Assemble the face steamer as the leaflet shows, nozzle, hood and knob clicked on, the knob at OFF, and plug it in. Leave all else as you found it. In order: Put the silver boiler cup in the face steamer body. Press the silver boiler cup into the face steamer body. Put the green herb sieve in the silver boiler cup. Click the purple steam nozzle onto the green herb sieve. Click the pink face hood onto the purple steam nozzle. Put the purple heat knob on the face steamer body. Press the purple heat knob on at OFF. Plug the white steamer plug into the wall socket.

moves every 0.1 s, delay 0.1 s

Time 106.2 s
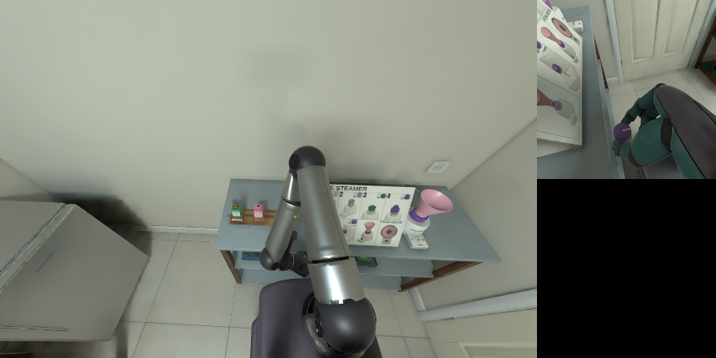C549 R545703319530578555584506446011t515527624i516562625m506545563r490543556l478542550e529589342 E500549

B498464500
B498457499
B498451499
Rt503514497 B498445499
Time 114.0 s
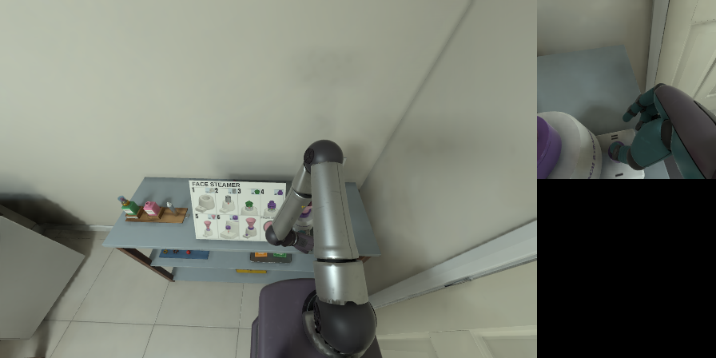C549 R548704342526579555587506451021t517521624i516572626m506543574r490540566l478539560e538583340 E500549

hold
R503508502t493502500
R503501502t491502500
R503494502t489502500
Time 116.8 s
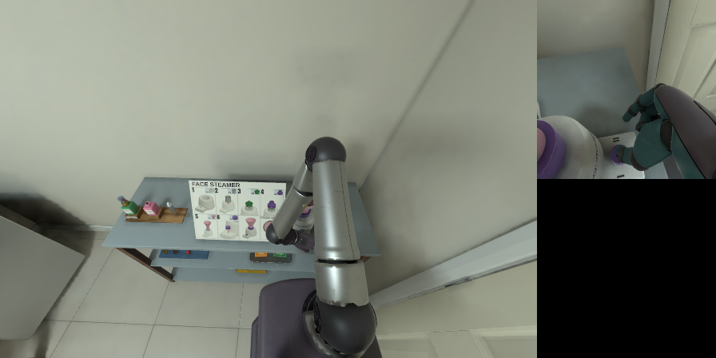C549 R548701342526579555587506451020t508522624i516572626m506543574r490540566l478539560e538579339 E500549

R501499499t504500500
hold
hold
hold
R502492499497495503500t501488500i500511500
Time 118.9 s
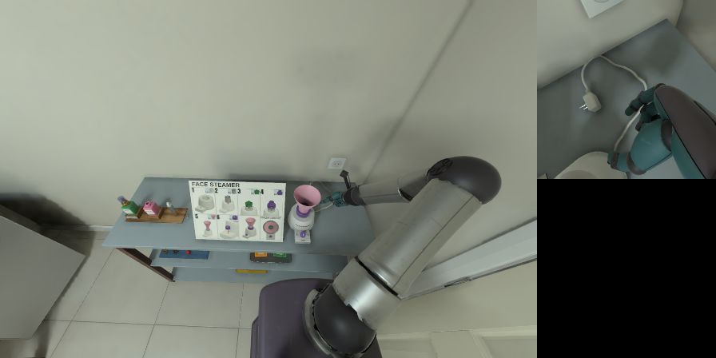C549 R573691385432571515561545565038t515510625i516583626m506544574r490540566l478539560e594568307 E500549

R507519551526472514500
R503518545528474514500
R498517538529476514500
R495516529528478513500
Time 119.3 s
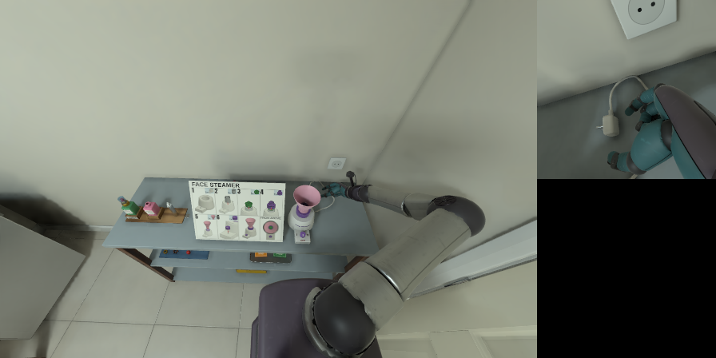C549 R574697401418557507530532590038t515510625i516583626m506544574r490540566l478539560e611597305 E500549

R492515520527480512500
R492513511523484510500
R493510505518488508500
R495506501512493505500
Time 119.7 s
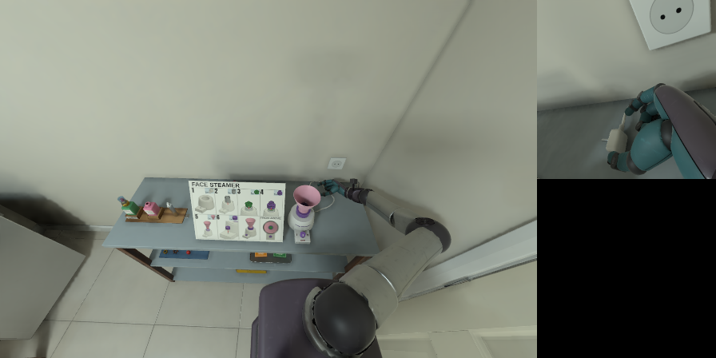C549 R572701407411546503507508599038t515510625i516583626m506544574r490540566l478539560e613625306 E500549

hold
R498500500
hold
hold
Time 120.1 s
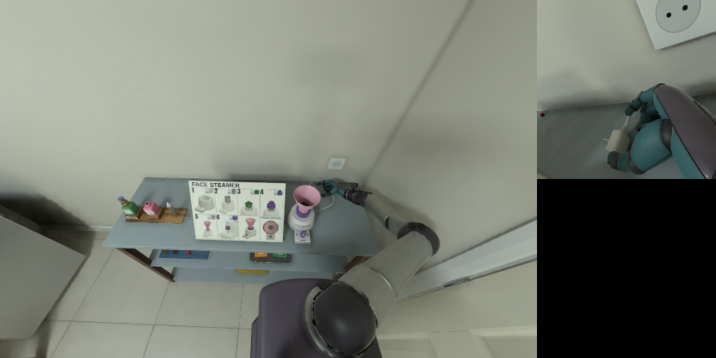C549 R571702407410543502502500600038t515510625i516583626m506544574r490540566l478539560e611633306 E500549

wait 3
R498499499
R497498499
hold
hold
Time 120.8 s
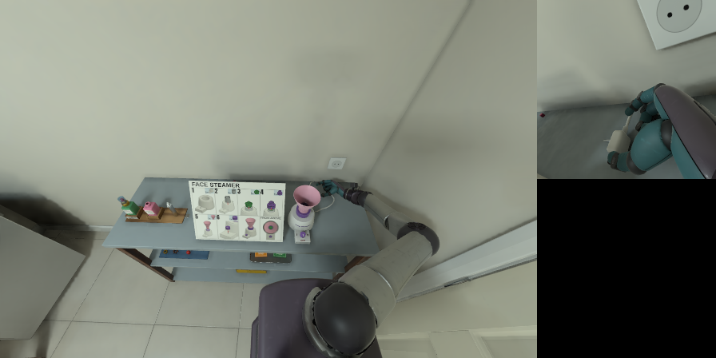C549 R571702407409542502502500600038t515510625i516583626m506544574r490540566l478539560e611633306 E500549

hold
R494505500
R488510500t500501500
R482515500t500512499i500490499m500500499r500500499l501500499
R481517499t500503500i500497500m500500501r500500501l501500500
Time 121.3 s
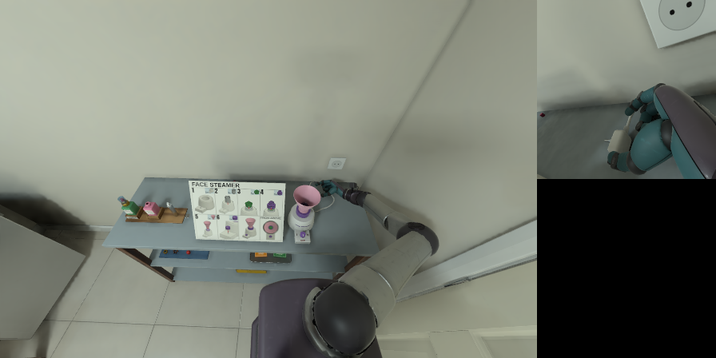C549 R570703407409542502502500600038t515510625i516583626m506544574r490540566l478539560e611634307 E500549

R482516499t501516498i501484498m500500499r500500499l501500499
R484514499500499500500t500496500i500503500m500500501r500500501l500500501
Ri499504500
R493505499t499491501i499509501
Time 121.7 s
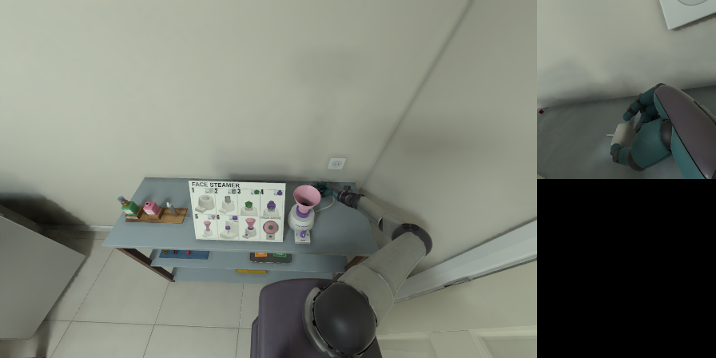C549 R564708407409542502502500600022t516521624i516572625m506544574r490540565l479539559e609637308 E500549

hold
Rt500506500i500495500
Rt500507500i500495500
Ri500495500
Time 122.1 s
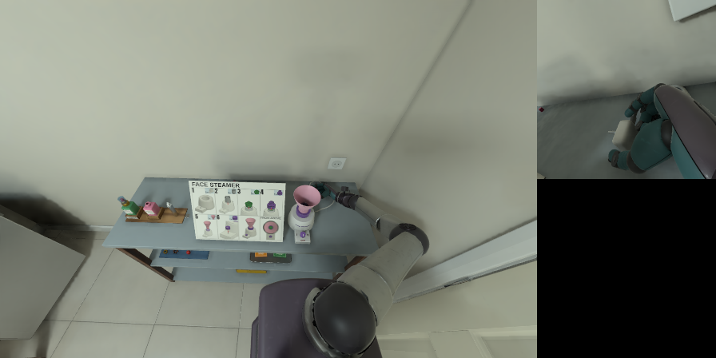C549 R563709407409542501501500600033t515514625i515580626m506544574r490540566l479539560e609638308 E500549

Rt500504500i500495500
Rt500504500i500495500
Rt500504500i500495500
Rt500501500i500498500
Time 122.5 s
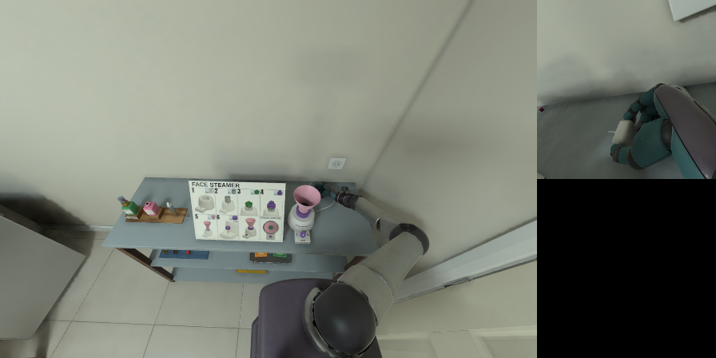C549 R563709407409542501501500600023t515521625i515573626m506544574r490540566l479539560e609638308 E500549

Rt501516496i502484496m500500498r500500498l500500498
Rt503531490i505469489m500500497r500500497l501500497
Rt504541483i506460482m500500497
Rm500500497r500500497l501501497
Ri503460482m500500497r500500497
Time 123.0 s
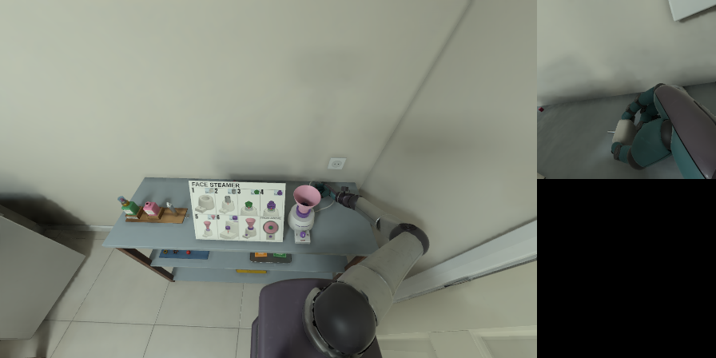C549 R563709407409542501501500600019t515523624i518571625m506544572r490540564l479539558e609638308 E500549

Rt505539484m500500497l501500498
Rt506539484m500500497r500500497l500500498
hold
Rt506539483m500500497r500501497l500500498
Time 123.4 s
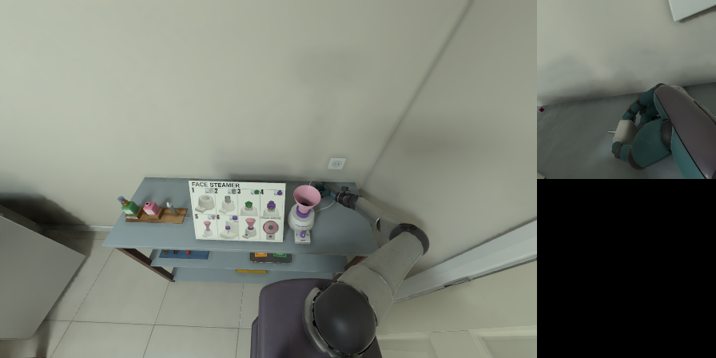C549 R563709407409542501501500600019t515524624i516572625m506544568r490540561l479539555e609638308 E500549

hold
R500498500499501501500m500500497r500501498l500501498
R500495500495503503500
R500490500490507506500
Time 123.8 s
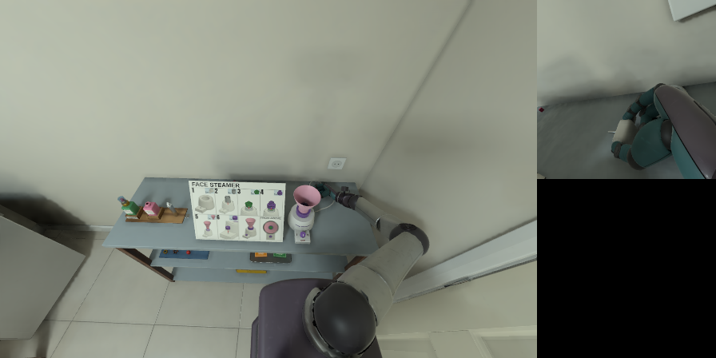C549 R563709407409542501502501600019t516524624i516572625m506544565r490541558l478540552e609638308 E500549

R501485500484511510500m500501498r500501499l500501499
R501481500479515514500
R501480501476517516500
R500479501474519518500r499501499
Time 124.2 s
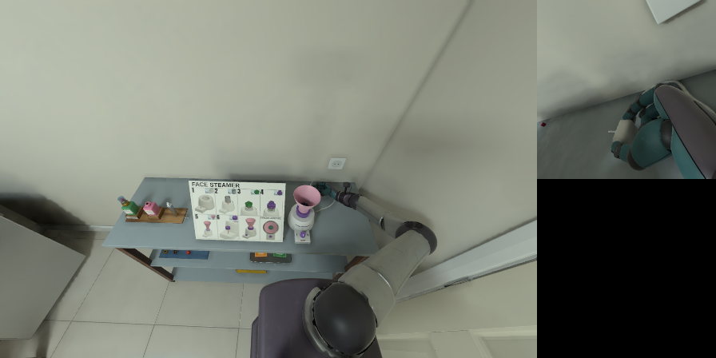C549 R563704408405530507514522596019t516524624i516572625m506545562r490542557l478541551e611631307 E500549

R500480502474520518500
R500480503474521518500
R500480503474521519500
R501480502475521519500
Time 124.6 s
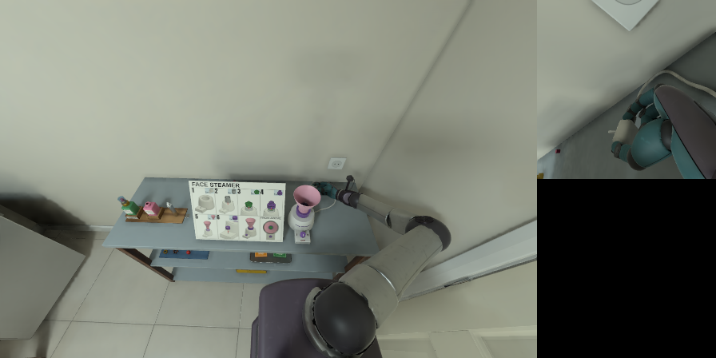C549 R563698410403517520526548584019t515524624i516572625m506545562r490542556l478541551e613624306 E500549

R501481500475522519500
R502481499476522519500
R503482497477523520500
R504481497478524520500
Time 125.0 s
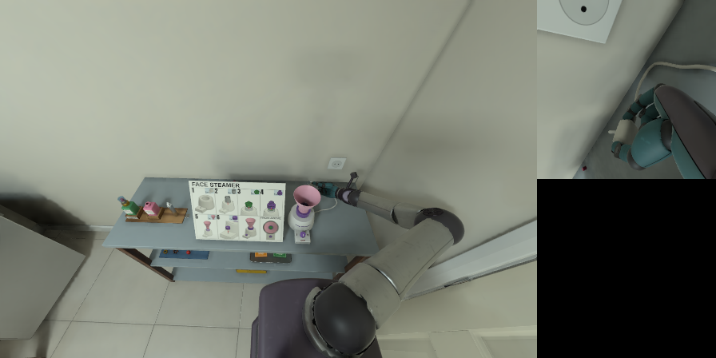C549 R564691411408505540530574560019t515524624i516572625m506545562r490542556l478541551e613613306 E500549

R506482496478524520500
R507482495479525520500
R510483495480525520500
R513483495481526521500
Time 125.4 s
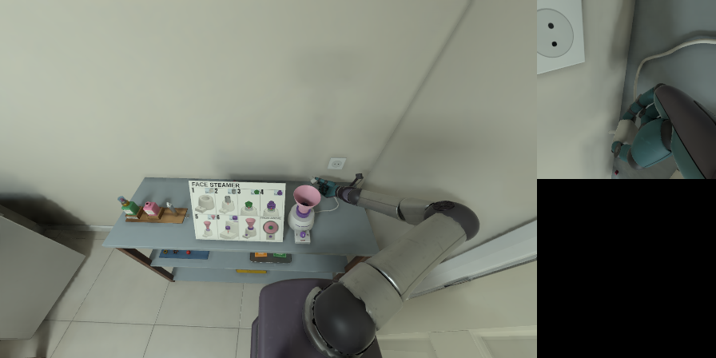C549 R566686411422498563524591533019t515524624i516572625m506545562r490542556l478541551e613603305 E500549

R521484496482527521500
R529485498484527520500
R543486501487526517500
R554488505490523514500
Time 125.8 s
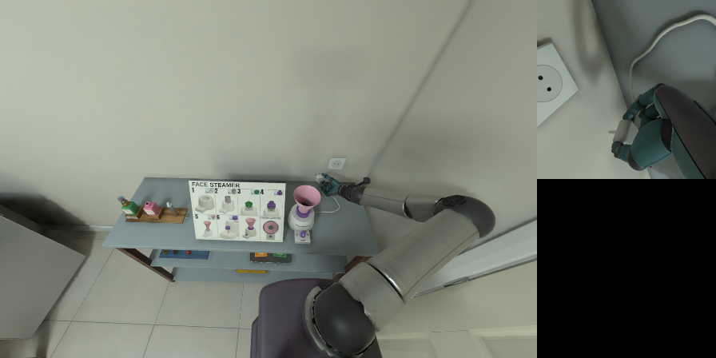C549 R574681411444497583509599510019t515524624i516572625m506545562r490542556l478541551e612594303 E500549

R560490512493517510500
R557492518496511506500
R544494523498505502500
R529495524499501500500
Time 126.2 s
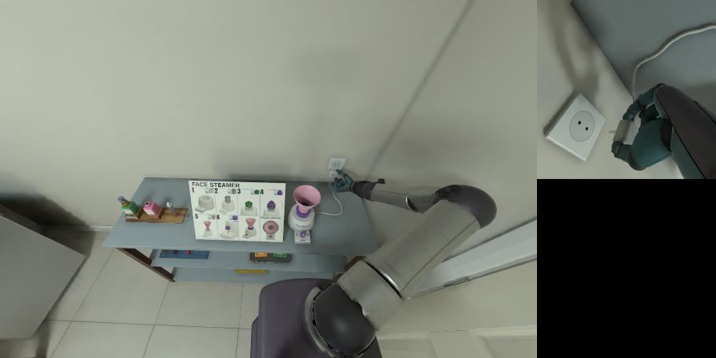C549 R593678416461498592499600501019t515524624i516572625m506545562r490542556l478541551e608587305 E500549

R515497517
hold
hold
hold
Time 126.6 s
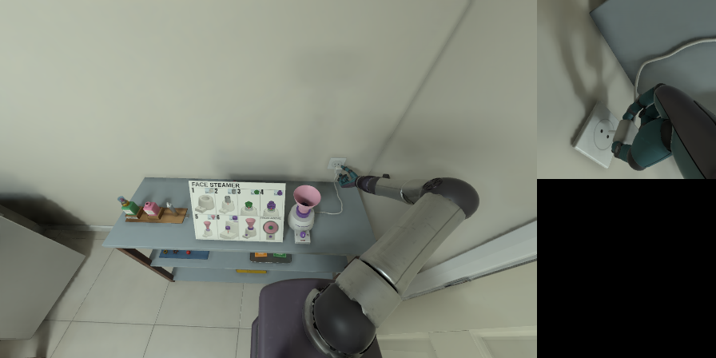C549 R598678421460499592499600501019t515524624i516572625m506545562r490542556l478541551e604587311 E500549

hold
hold
R499498504
R499498509500501501500
R499498512
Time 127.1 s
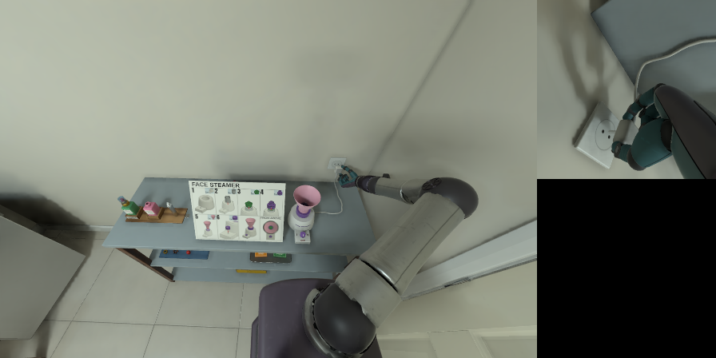C549 R599678422461499592499600501019t515524624i516572625m506545562r490542556l478541551e603587311 E500549

R499499513
hold
R500499504
hold
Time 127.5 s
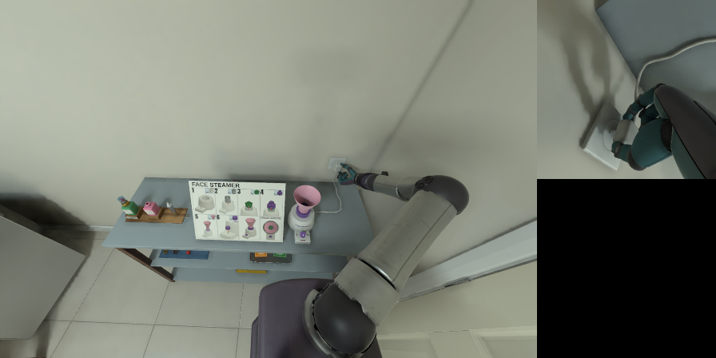C549 R599678425461499592498600500019t515524624i516572625m506545562r490542556l478541551e601589314 E500549

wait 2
R498499503
R496499507
R495499511
R494498513
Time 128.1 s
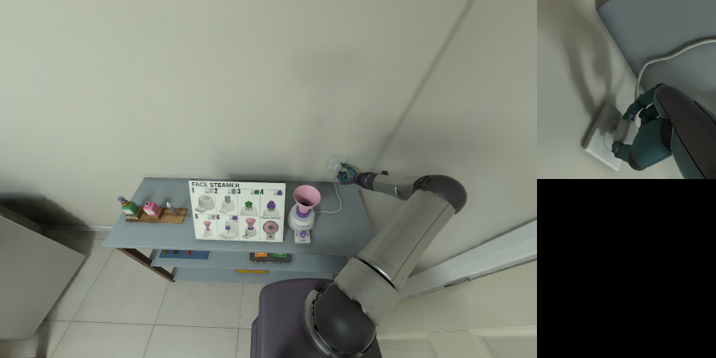C549 R599678427462499592498600500019t515524624i516572625m506545562r490542556l478541551e601589316 E500549

R492498515
R491498515
R490498516
R489498518
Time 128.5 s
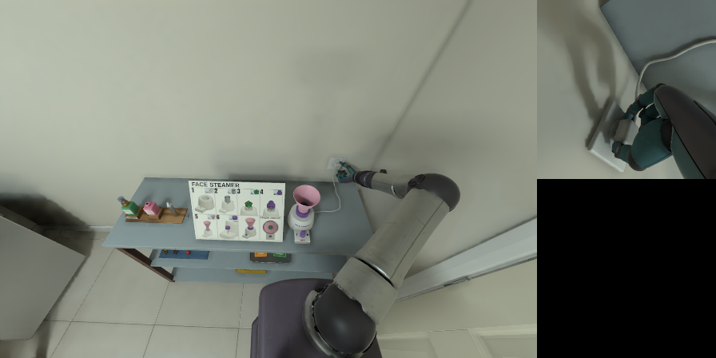C549 R598678429462499592498600500019t515524624i516572625m506545562r490542556l478541551e599590318 E500549

R489498518
R490498516
R493499509
R496498502
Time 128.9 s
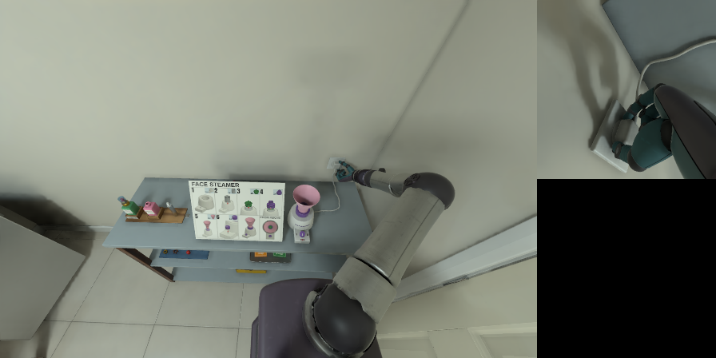C549 R598678431462499592499600500019t515524623i515572625m506545562r490542556l478541551e598591320 E500549

R498498498
R500498495
hold
R499498496
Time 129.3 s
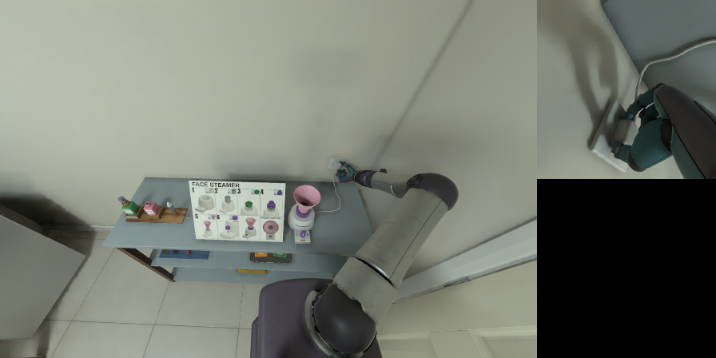C549 R599678429462499592498600500019t515524624i516572625m506545562r490542556l478541551e599590317 E500549

Rt504539484r500501500
hold
hold
R499498498 B500500500
hold
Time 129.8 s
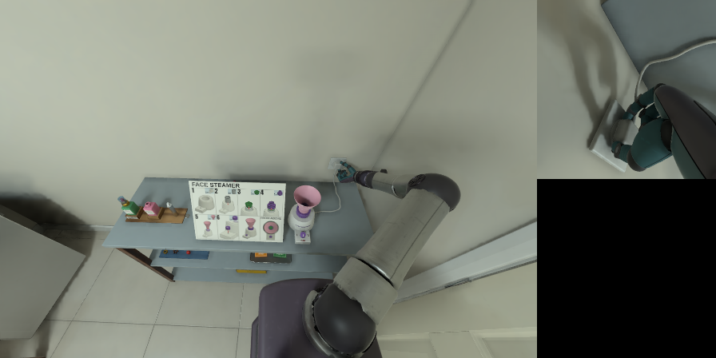C549 R599678428462499592498600500019t515524624i516572625m506545562r490543556l478541551e600590316 E500549

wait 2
R499499498t502525493i503474492
R500499497t500504499i500495499
Rt500498500i500502500
Rt500497500i500504500
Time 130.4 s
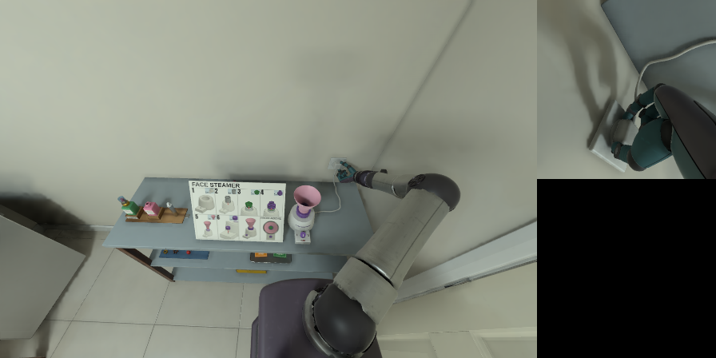C549 R599678429461499592498600500021t515523624i516573625m506545562r490543556l478541551e600590317 E500549

Rt500490500i500507500m500500502r500499501l500499501
Rt500487500i499510500m500499506r500500503l500499504
Rt500492500i499506500m500498507r500499504l500499503
Ri499501500m500499507r500499503l501499506
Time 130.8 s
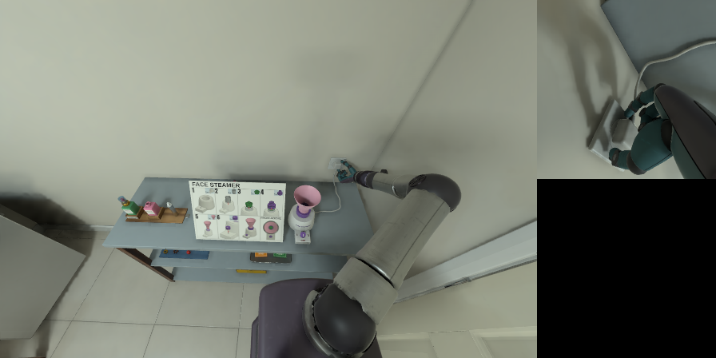C549 R599677428461499592498600500036t515512624i516582625m507544566r490542558l478540553e600590317 E500549

Rm500500506r500497504
Rt500501500r500498504
R499499497t500496500i500504500m500500503
R497498489i500505500r500500502l500500501
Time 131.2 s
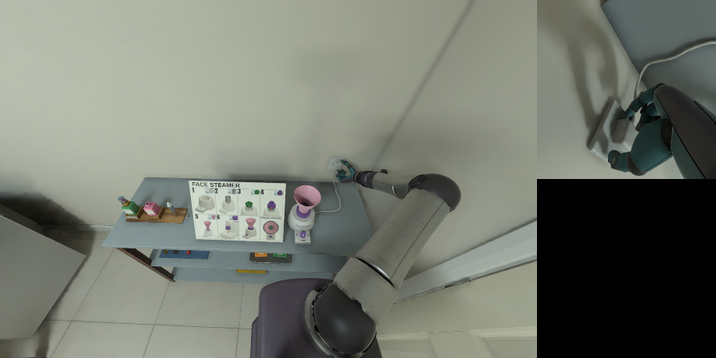C549 R599678428461499592498600500036t515512624i515581625m506543573r490540563l478540558e600590317 E500549

R492495479m500500501r500500502
R482489468
R472483460
R464479455r500501501
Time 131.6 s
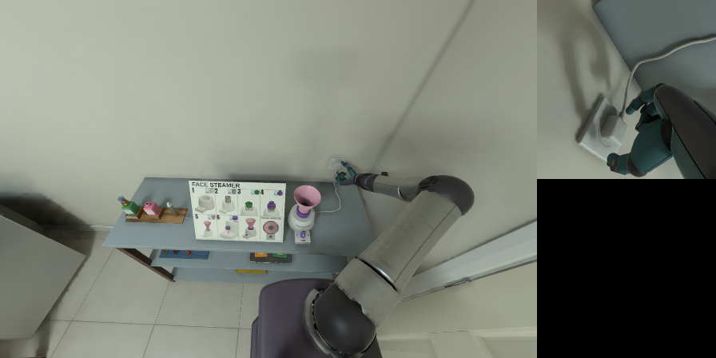C549 R596676422462499592498600501042t515508624i515586625m506543574r490540565l478540559e602587313 E500549

R463479457
R468482463
R476487473
R485492484
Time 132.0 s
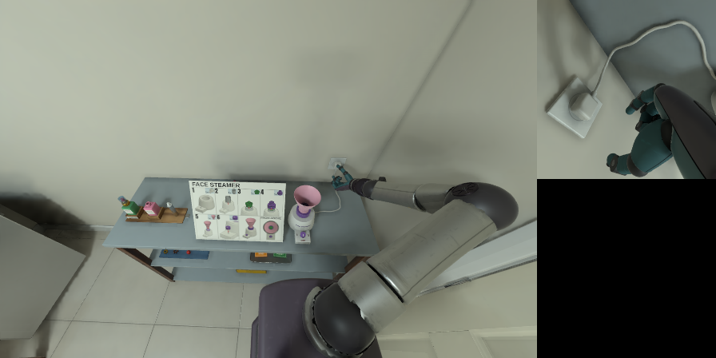C549 R586670410462499592498600500043t515507624i515586625m506543574r490540566l478540559e607579301 E500549

hold
hold
R499499498
hold
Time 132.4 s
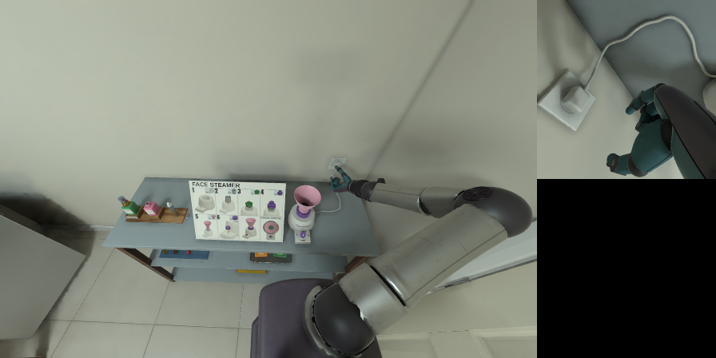C549 R583669407462499592498600500043t515507624i515586625m506543574r490540566l478540559e608578297 E500549

hold
hold
hold
hold
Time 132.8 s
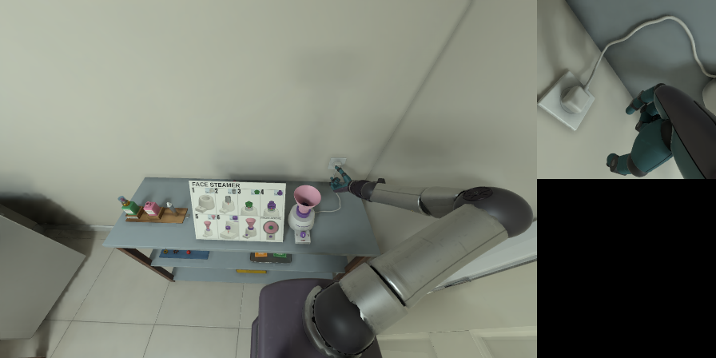C549 R583669407461499592498600500043t515507624i515586625m506543574r490540566l478540559e608578297 E500549

hold
hold
hold
hold
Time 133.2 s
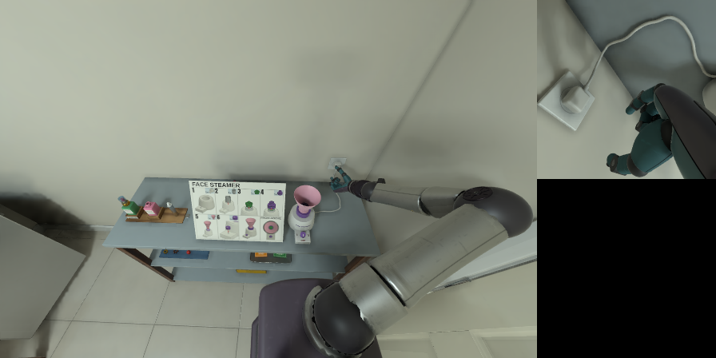C549 R583669407461499592498600500043t515507624i515586625m506543574r490540566l478540559e608578297 E500549

done
